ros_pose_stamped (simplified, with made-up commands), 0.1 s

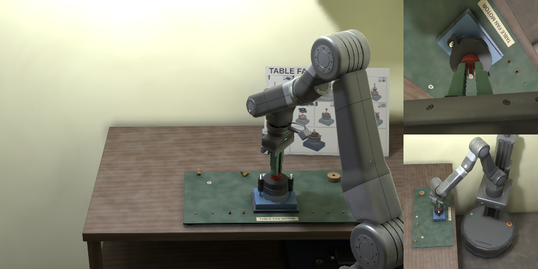R 401 -349 983, 0 0 -100, 26 97 0, 13. Camera 20 1298 1965, 31 -83 -46, -94 -35 0
pose: {position: {x: 0.4014, y: -0.3485, z: 0.9827}, orientation: {x: 0.129, y: 0.992, z: 0.001, w: 0.001}}
gripper: {position: 0.0128}

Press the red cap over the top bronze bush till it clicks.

pose: {position: {x: 0.4008, y: -0.3478, z: 0.9744}, orientation: {x: 0.129, y: 0.992, z: 0.001, w: 0.002}}
